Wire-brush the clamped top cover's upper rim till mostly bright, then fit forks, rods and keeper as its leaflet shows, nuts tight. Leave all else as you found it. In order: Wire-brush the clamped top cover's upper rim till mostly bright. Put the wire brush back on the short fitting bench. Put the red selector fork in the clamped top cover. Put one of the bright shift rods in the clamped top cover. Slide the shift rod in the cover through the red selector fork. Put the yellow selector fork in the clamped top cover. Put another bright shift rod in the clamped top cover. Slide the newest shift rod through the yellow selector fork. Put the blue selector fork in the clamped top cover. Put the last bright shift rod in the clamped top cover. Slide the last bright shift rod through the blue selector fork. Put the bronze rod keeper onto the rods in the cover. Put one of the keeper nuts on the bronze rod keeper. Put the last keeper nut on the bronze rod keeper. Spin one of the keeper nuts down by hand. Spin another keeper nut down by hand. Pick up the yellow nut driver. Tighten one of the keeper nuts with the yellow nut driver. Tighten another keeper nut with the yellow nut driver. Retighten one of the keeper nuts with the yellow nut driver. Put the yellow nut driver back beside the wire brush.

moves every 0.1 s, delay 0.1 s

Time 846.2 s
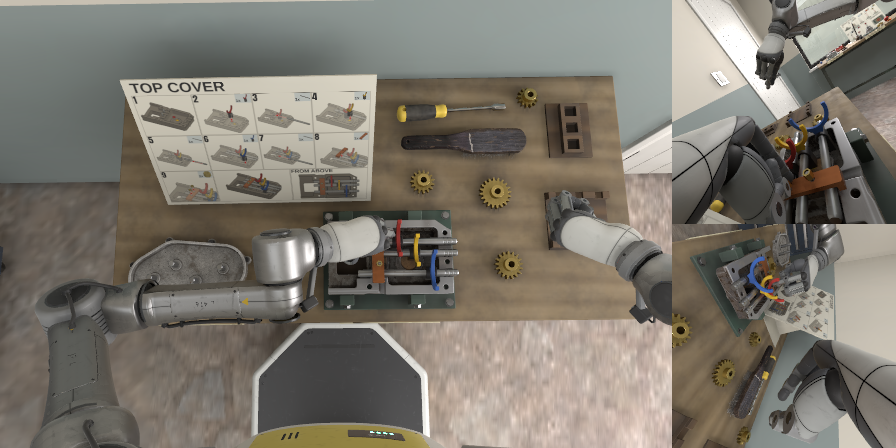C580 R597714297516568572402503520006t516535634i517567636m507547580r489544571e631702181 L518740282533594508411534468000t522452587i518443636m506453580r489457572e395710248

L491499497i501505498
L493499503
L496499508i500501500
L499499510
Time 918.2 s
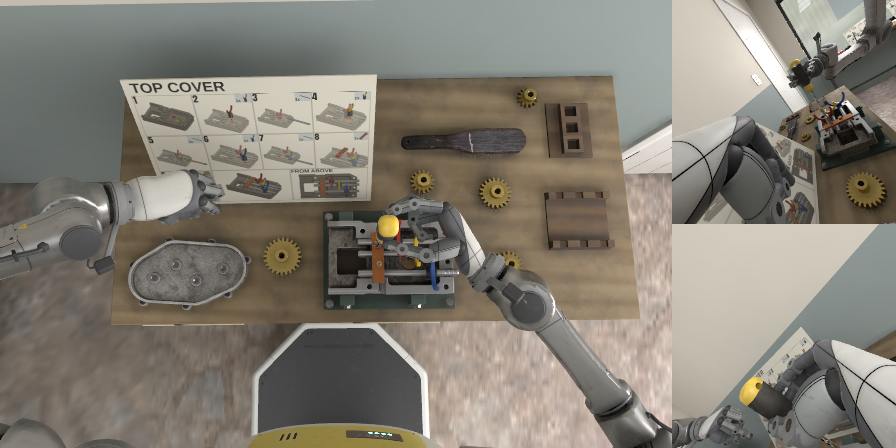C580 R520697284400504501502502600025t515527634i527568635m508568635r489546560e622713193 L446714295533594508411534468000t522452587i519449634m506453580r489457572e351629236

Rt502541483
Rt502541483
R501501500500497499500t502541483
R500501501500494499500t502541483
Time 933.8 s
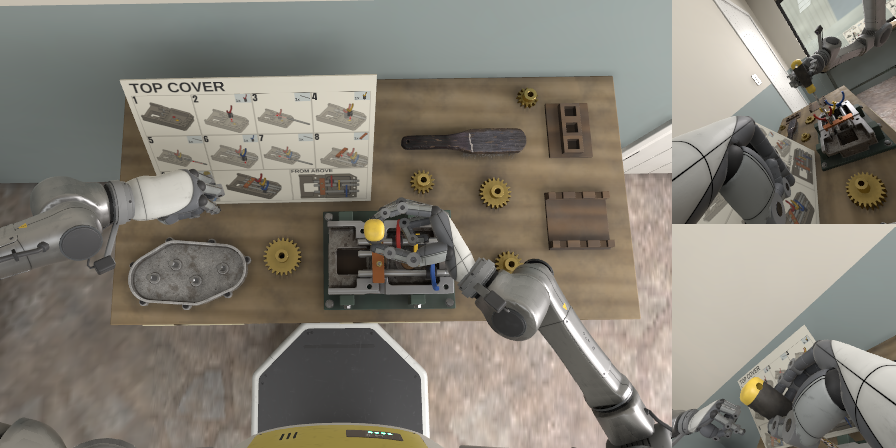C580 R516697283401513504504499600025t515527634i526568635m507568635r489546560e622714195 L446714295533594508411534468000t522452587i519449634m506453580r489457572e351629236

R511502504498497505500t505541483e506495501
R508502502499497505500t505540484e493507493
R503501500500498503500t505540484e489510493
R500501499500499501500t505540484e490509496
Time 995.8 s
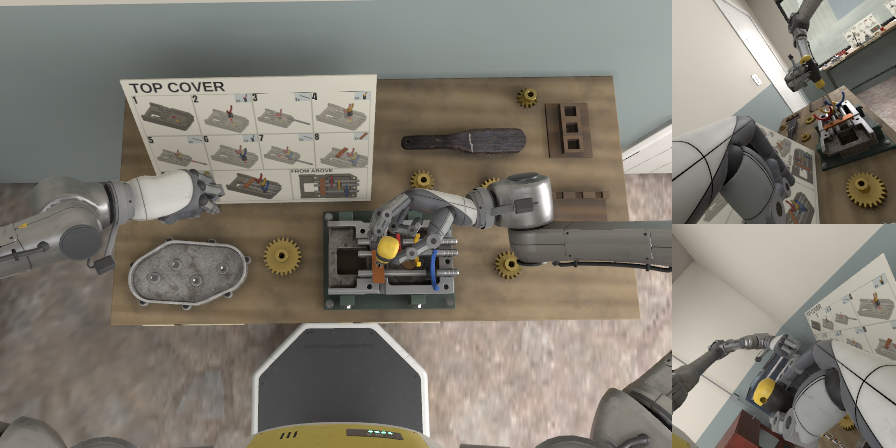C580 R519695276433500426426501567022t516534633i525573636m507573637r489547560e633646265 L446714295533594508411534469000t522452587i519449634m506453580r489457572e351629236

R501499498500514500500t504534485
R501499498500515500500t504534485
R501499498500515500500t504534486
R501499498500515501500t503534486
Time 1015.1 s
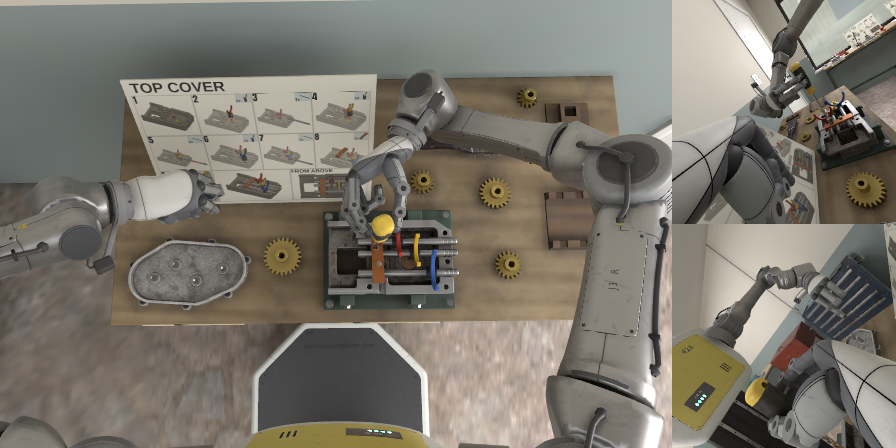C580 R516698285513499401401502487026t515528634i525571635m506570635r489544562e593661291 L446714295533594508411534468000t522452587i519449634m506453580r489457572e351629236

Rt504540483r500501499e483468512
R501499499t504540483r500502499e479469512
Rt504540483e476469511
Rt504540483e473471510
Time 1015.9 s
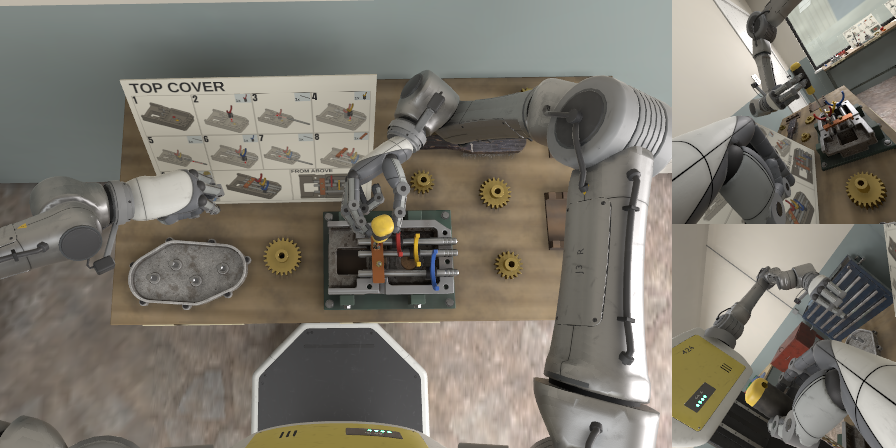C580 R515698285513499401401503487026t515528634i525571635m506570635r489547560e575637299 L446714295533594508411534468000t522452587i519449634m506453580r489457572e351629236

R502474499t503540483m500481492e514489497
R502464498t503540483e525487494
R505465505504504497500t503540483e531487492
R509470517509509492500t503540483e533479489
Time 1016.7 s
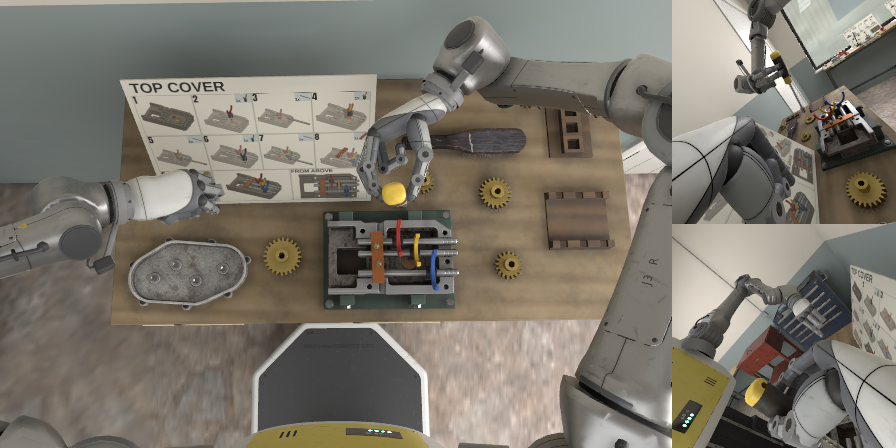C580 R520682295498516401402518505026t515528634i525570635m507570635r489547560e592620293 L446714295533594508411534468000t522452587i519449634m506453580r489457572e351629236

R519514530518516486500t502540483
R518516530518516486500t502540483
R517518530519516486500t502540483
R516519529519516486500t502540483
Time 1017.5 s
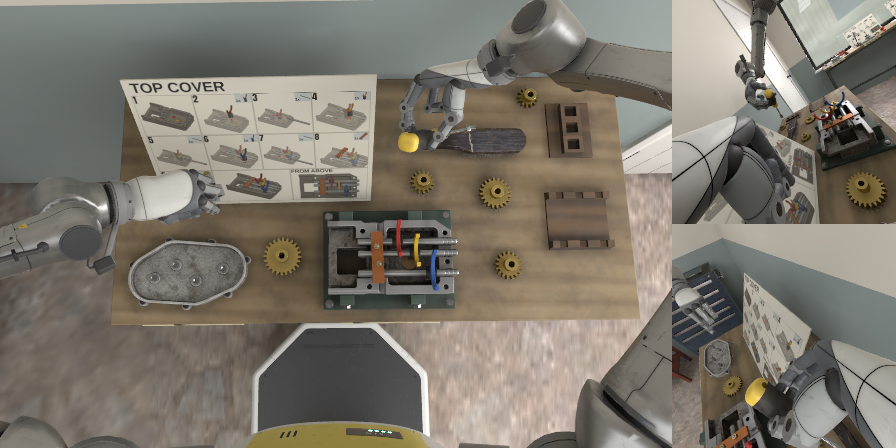C580 R533701324474570433432536564026t515528634i525570635m507570635r489547560e603606284 L446714295533594508411534468000t522452587i519449634m506453580r489457572e351629236

R511528528519516485500t502540483
R510530528519516485500t502540483
R509531528519516485500t502540483
R509533528519516485500t502540483i498480493
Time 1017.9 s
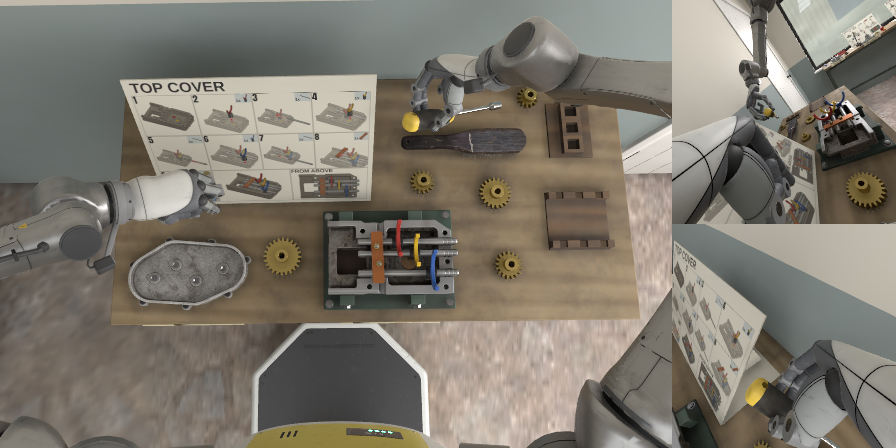C580 R538712336477587456453529583026t515528634i525570635m507570635r489547560e601604284 L446714295533594508411534469000t522452587i519449634m506453580r489457572e351629236

R507536528519516486500t502540483
R506540527519515486500t502540483e477525518
R505542525517514487500t502540483e485538517
R505544520514513488500t502540483e491548515
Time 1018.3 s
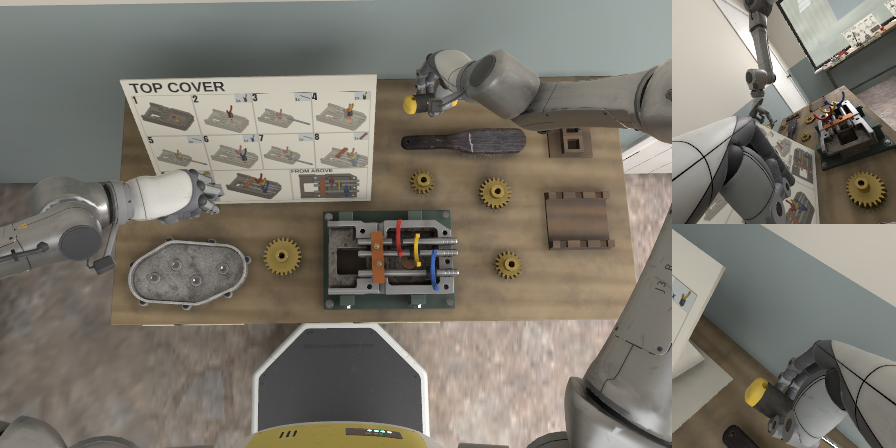C580 R542729352490599487480511597026t515528634i527570635m507570635r489547560e593609290 L446714295533594508411534468000t522452587i519449634m506453580r489457572e351629236

R501538513510509491500t502540483e496549511
R498532505506504495500t502540483e501544506
R497520500503501498500t502540483e501530503
R497509498t502540483e499517502
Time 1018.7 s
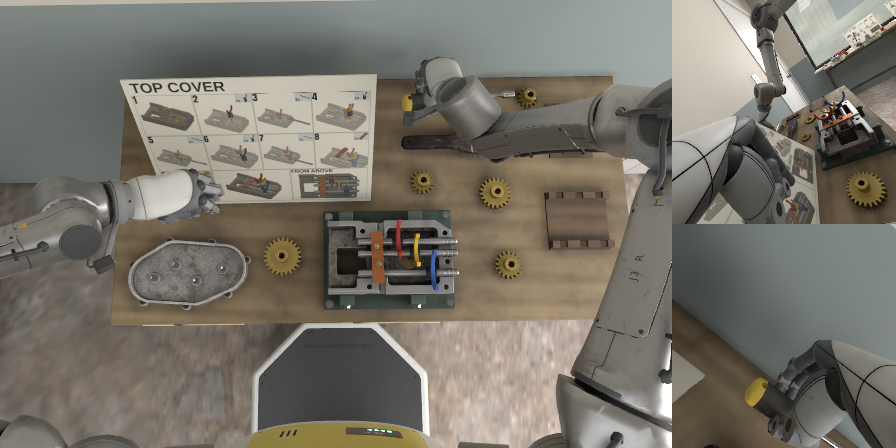C580 R543744358500600499491501600026t515528634i527570635m507570635r489547560e592626294 L446714296533594508411534468000t522452587i519449634m506453580r489457572e351629236

Rt502540483
R500500498501500500500t502540483
Rt502540483
Rt502540483
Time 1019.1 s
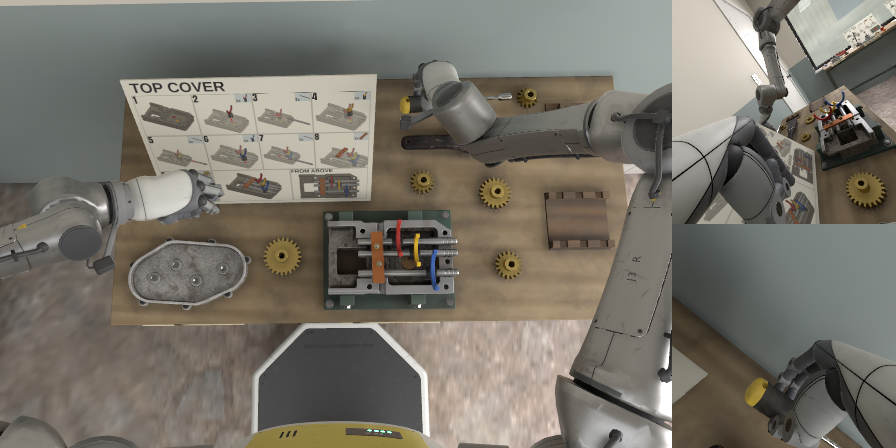C580 R542745357500600500491500600026t515528634i527570635m507570635r489547560e593630294 L446714295533594508411534468000t522452587i519449634m506453580r489457572e351629236

Rt502540483
R500503499500500499500t502540483
R500510499500501498500t502540483e499514501
R500515499t502540483e502523501
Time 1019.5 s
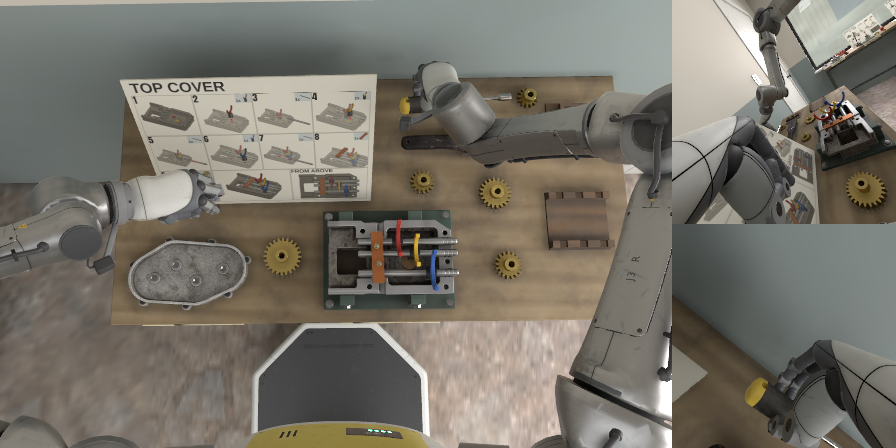C580 R542746357500600500492500600026t515528634i527570635m507570635r489547560e592630294 L446714295533594508411534468000t522452587i519449634m506453580r489457572e351629236

R501517500500502499500t502540483e502527500
R501516500501501499500t502540483e502526499
R500516499501501498500t502540483e500524499
R500512499t502540483e498519500
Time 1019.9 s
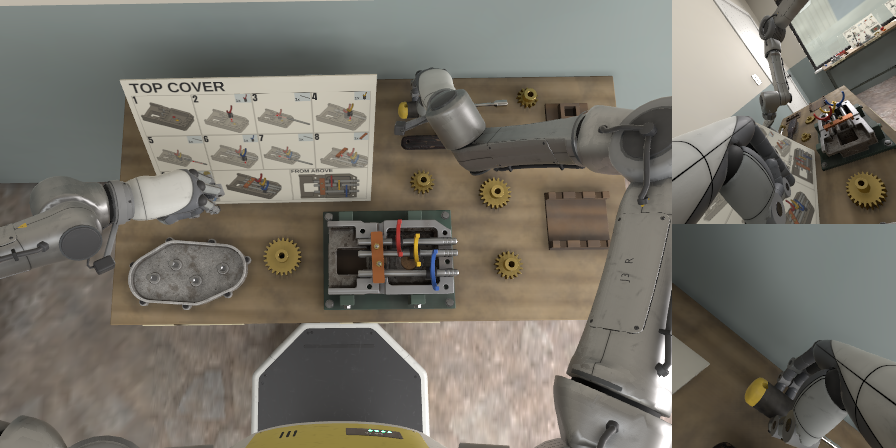C580 R542754358502600500493500600026t515528634i527570635m507570635r489547560e594640294 L446714295533594508411534468000t522452587i519449634m506453580r489457572e351629236

R500509499t502540483e501515498
R500505499t502540483
R501502498t502540483
Rt502540483
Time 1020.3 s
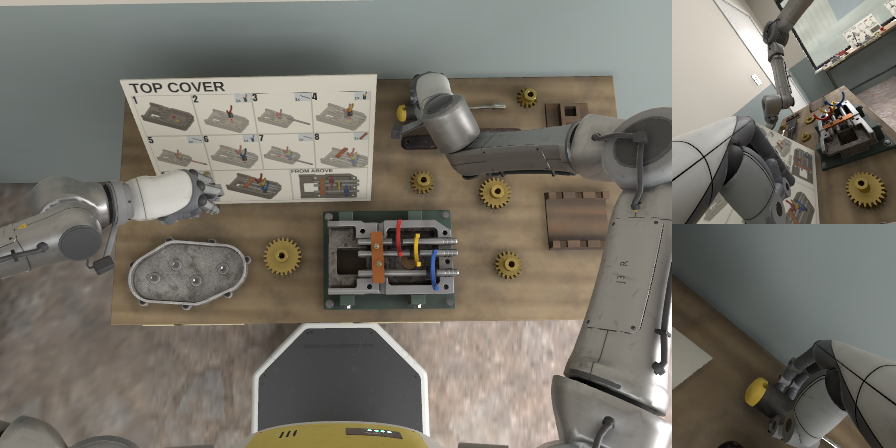C580 R542757358503600501494500600026t515528634i527570635m507570635r489547560e595646293 L446714295533594508411534469000t522452587i519449634m506453580r489457572e351629236

Rt502540483
R501499499t502540483
Rt503540483
Rt503540483
Rt503540483
Rt503540483
Rt501524493i498489497m499489496
Rt500502500i500499500m500499500
Rt500499500i500501500m500501500
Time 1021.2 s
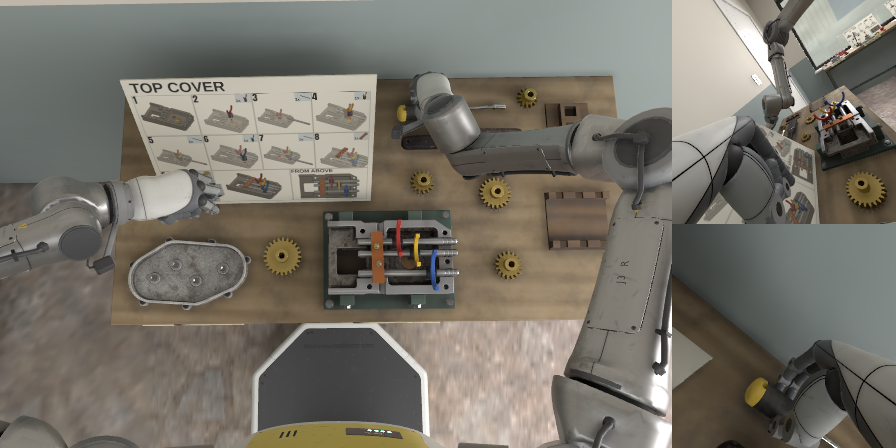C580 R542757358503600501494500600027t515527634i527570635m507571635r489547560e595646293 L446714295533594508411534469000t522452587i519449634m506453580r489457572e351629236

hold
Rt500500499i500501500m500501500
Ri500501500m500501500
Rt500497500i500504500m500504500
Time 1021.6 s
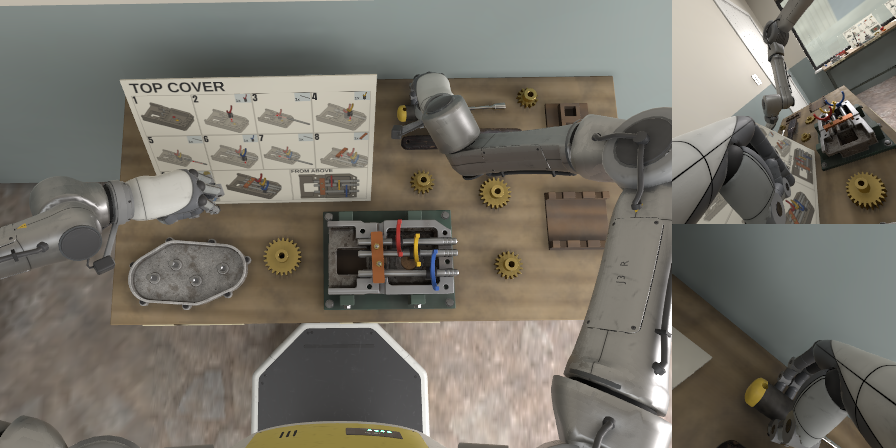C580 R542757358503600501494500600031t514525634i527572635m507572636r489547560e595646293 L446714295533594508411534468000t522452587i519449634m506453580r489457572e351629236

Rt499494500i499508500m500508500r500498505
Rt499494500i499509500m500508500r500497507
Rt499497500i499506500r500497507
Rm499502500r500499506
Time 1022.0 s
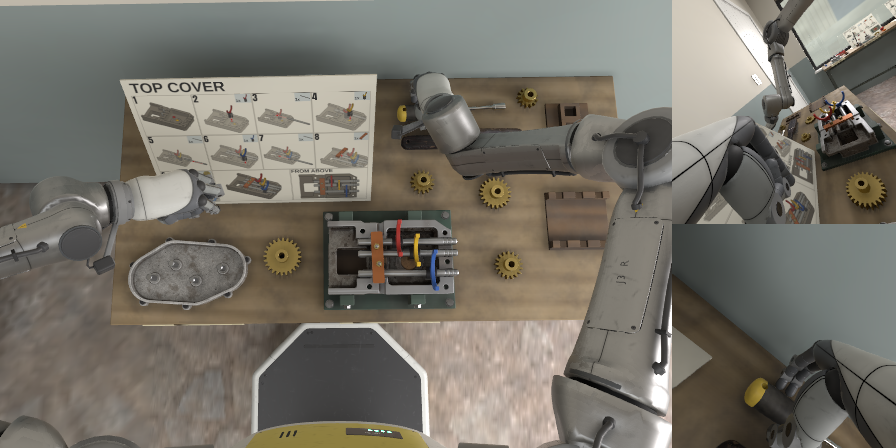C580 R542757358503600501494500600045t514519634i526581635m507580636r489544566e595646293 L446714295533594508411534468000t522452587i519449634m506453580r489457572e351629236

hold
Rr500500503
hold
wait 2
R501496499
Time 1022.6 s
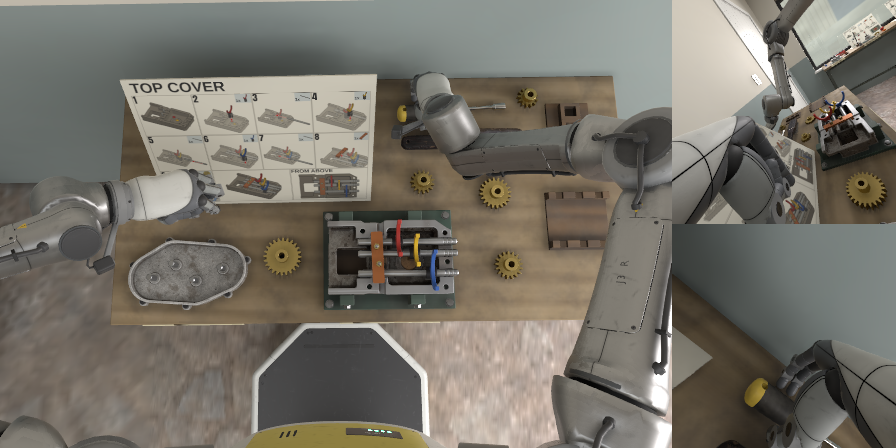C580 R542757358503600501494500600046t513519634i526582635m507581636r489543571e595646293 L446714295533594508411534468000t522452587i519449634m506453580r489457572e351629236

R501488499
R501480499
R501475498
R501475498e506485498
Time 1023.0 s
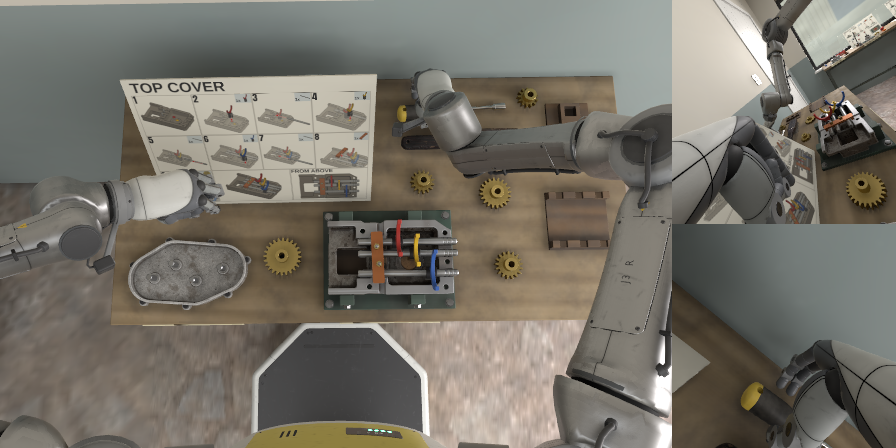C580 R542753358503600501494499600046t513519634i526582635m507581636r489543571e596642293 L446714295533594508411534468000t522452587i519449634m506453580r489457572e351629236

R500478499e507491497
R501484500e504494499
Re499496501
hold
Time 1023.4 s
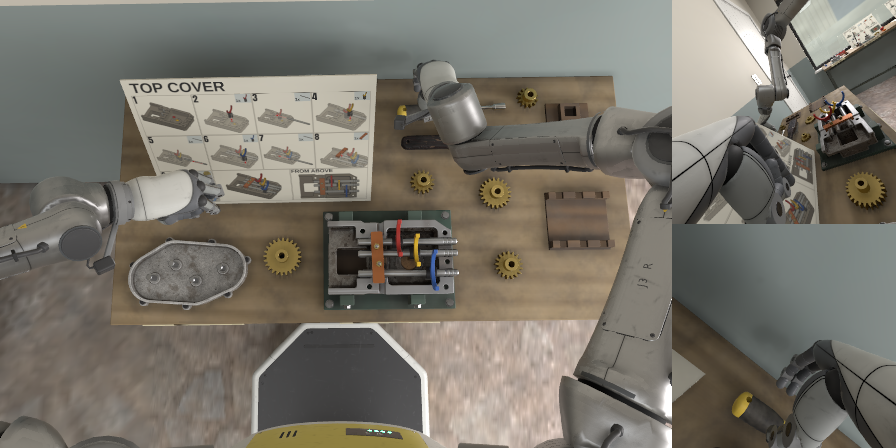C580 R542745358503600501494499600046t513519634i526582635m507581636r489543571e599637292 L446714295533594508411534468000t522452587i519449634m506453580r489457572e351629236

hold
R501499499
R502493498
R504481495501500501500
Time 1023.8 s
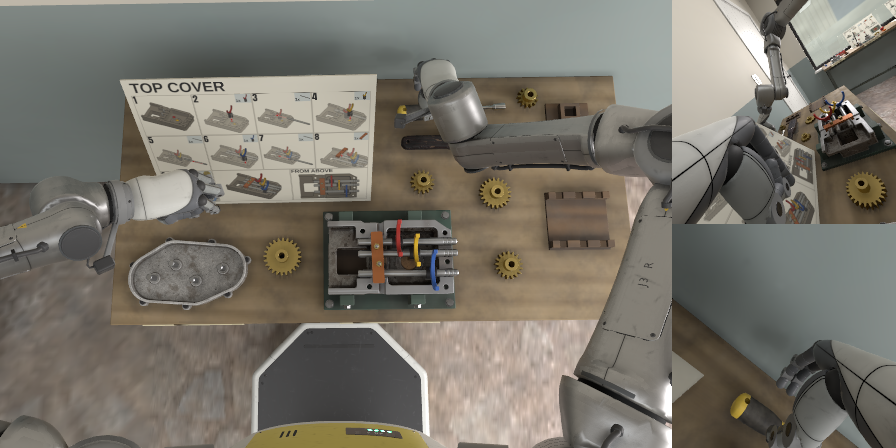C580 R542744358503600501494500600046t513519634i526582635m507581636r489543571e598637292 L446714295533594508411534469000t522452587i519449634m506453580r489457572e351629236

R512473488505500501500
R525473477511501501500
R536478468515501501500e549503469
R541481464518501501500e552508463
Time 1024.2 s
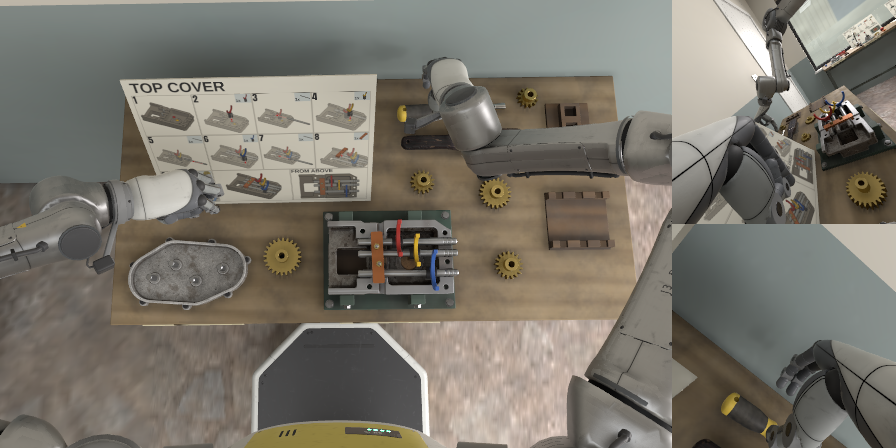C580 R547735354503600508495492600046t513519634i526582635m507582636r489543571e608633287 L446714296533594508411534469000t522452587i519449634m506453580r489457572e351629236

R541484463518500502500e549511459
R541486462518500502500e545511457
R540486462518500501500e540510456
R540485463518501501500e536508456
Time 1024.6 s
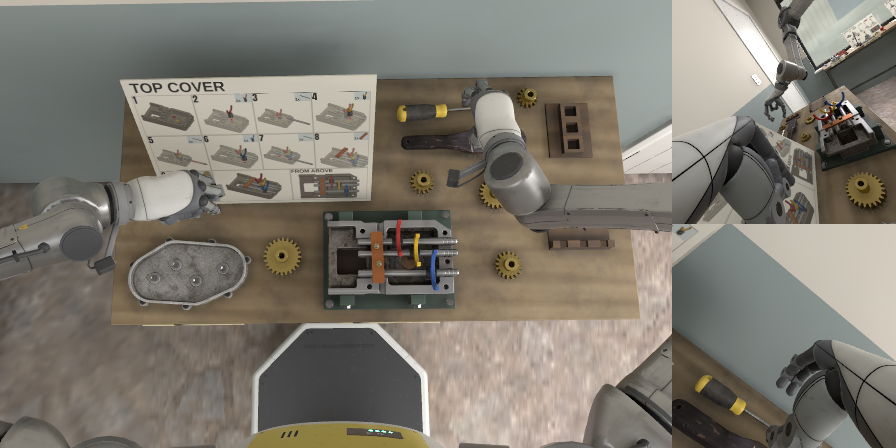C580 R563727340501594533496467594046t513519634i526582635m507582636r489543571e629636270 L446714295533594508411534468000t522452587i519449634m506453580r489457572e351630235

R540487463518501502500e531507456
R540486463519500502500e527503457
R541487463519500501500e523501459
R540486463518500501500e519498461
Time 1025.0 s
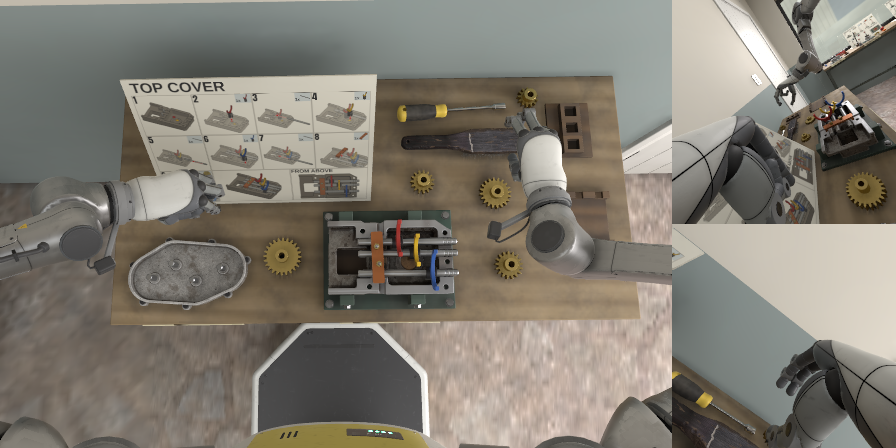C580 R579720326500582557498443582046t513519634i526582635m507582636r489543571e642638251 L446714295533594508411534468000t522452587i519449634m506453580r489457572e351630236

R536488467516500501500e514499467
R528491474513500501500e509499477
R518494483509500501500
R508498492
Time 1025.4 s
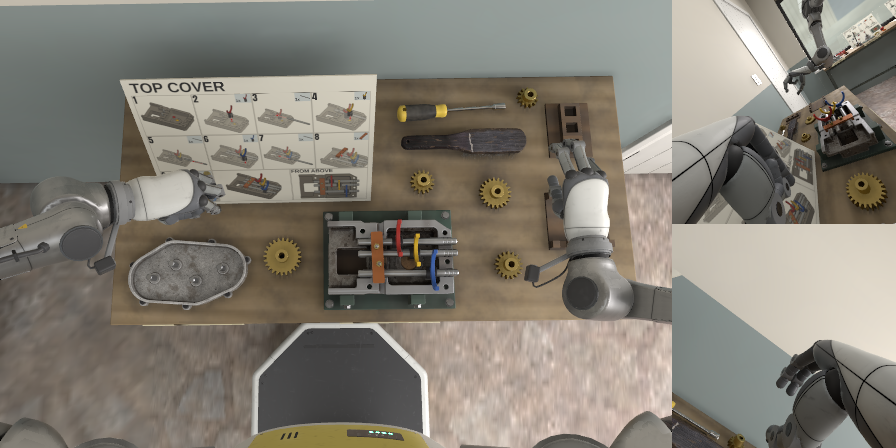C580 R594714314499567574499426567046t513519634i526582635m507582636r489543571e649636237 L446713295533594508411534469000t522452587i519449634m506453580r489457572e351629236

hold
R500500499
hold
hold
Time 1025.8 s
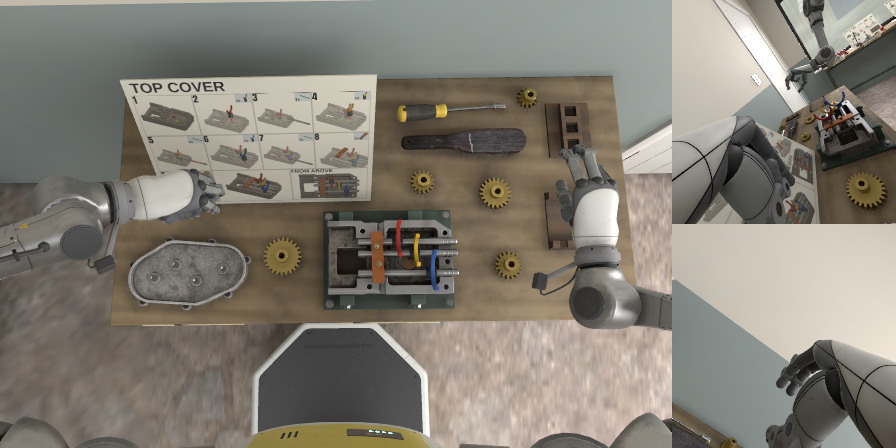C580 R596714312499564577499423564046t513519634i526582635m507582636r489543571e649636236 L446714296533594508411534468000t522452587i519449634m506453580r489457572e351630236

hold
hold
hold
hold
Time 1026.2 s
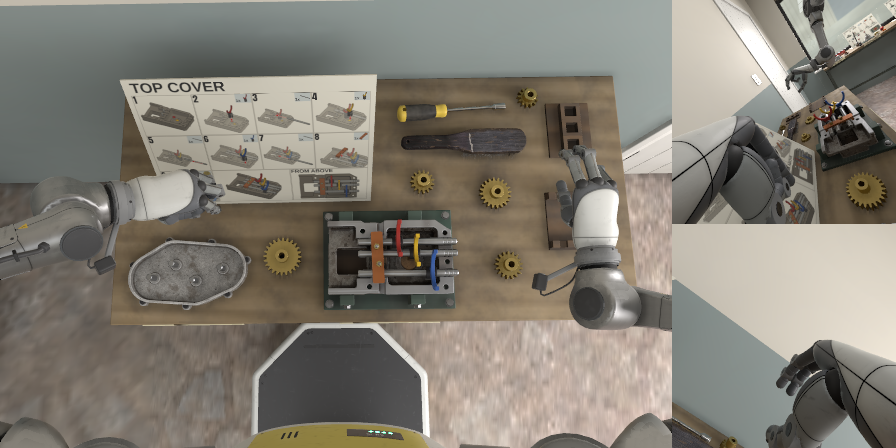C580 R596714312499564577499423564046t513519634i526582635m507582636r489543571e649637236 L446714295533594508411534469000t522452587i519449634m506453580r489457572e351630236

hold
hold
hold
hold
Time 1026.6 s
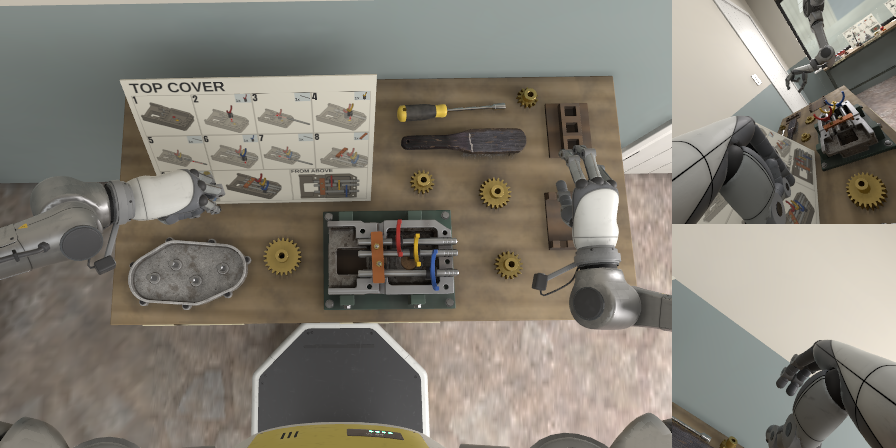C580 R596714312499564576499424564046t513519634i526582635m507582636r489543571e649637236 L446714295533594508411534468000t522452587i519449634m506453580r489457572e351630236

done
